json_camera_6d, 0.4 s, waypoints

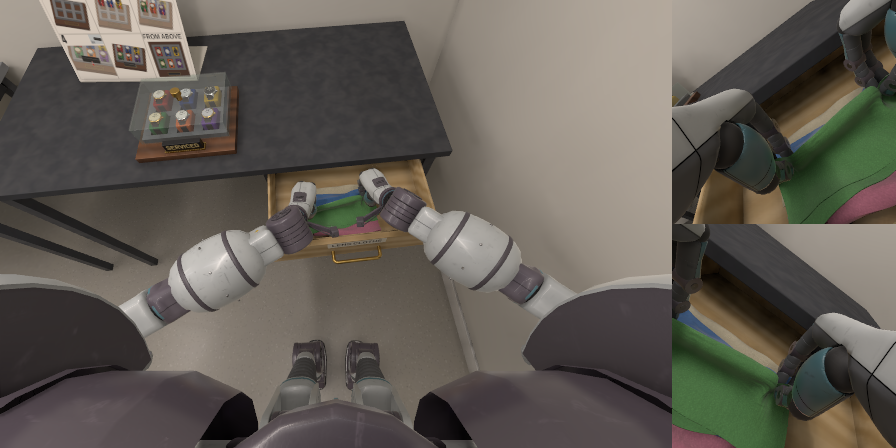R 97 -90 869, -5 22 97, -24 -95 21, 0, tips 22 51 151, 30 70 153, 6 71 153. L -82 -50 844, 1 22 97, 2 97 -22, 0, tips 21 -51 152, 30 -69 155, 6 -68 153. Base. Head 0 66. Camera 1522, 0 -41 -91
{"right": {"position": [0.097, -0.090, 0.869], "rotation": [-0.970, 0.220, -0.099, -0.237, -0.950, 0.206], "gripper": 0.000, "thumb": [0.022, 0.051, 0.151], "index": [0.030, 0.070, 0.153], "middle": [0.006, 0.071, 0.153]}, "left": {"position": [-0.082, -0.050, 0.844], "rotation": [1.000, -0.020, -0.001, 0.019, 0.974, -0.224], "gripper": 0.000, "thumb": [0.021, -0.051, 0.152], "index": [0.030, -0.069, 0.155], "middle": [0.006, -0.068, 0.153]}, "base": [0.000, 0.000, 0.000], "head": [0.000, 1.150]}

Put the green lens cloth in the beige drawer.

{"right": {"position": [0.097, -0.093, 0.873], "rotation": [-0.970, 0.221, -0.098, -0.233, -0.963, 0.136], "gripper": 0.000, "thumb": [0.022, 0.047, 0.152], "index": [0.030, 0.071, 0.154], "middle": [0.006, 0.072, 0.154]}, "left": {"position": [-0.082, -0.055, 0.848], "rotation": [1.000, -0.021, -0.003, 0.020, 0.988, -0.156], "gripper": 0.009, "thumb": [0.021, -0.043, 0.154], "index": [0.030, -0.073, 0.155], "middle": [0.005, -0.072, 0.155]}, "base": [0.000, 0.000, 0.000], "head": [-0.003, 1.151]}
